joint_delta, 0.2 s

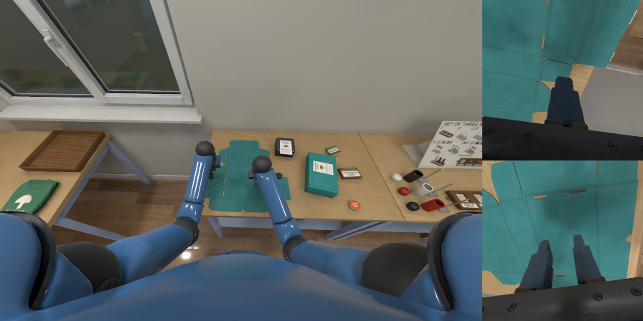R joints -20 7 105 -4 -101 -71, 493 -79 149, 21 0 -98, -98 0 -21, 30. L joints -8 16 93 -2 -97 8, 568 151 149, 20 0 -98, 0 100 0, 0. Torso joints 825. Base. Head 0 55. Camera 104 2 890, 57 0 -82, 0 -100 0

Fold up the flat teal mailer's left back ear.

R501497504501500499500 L498499504499499502500 B511520494
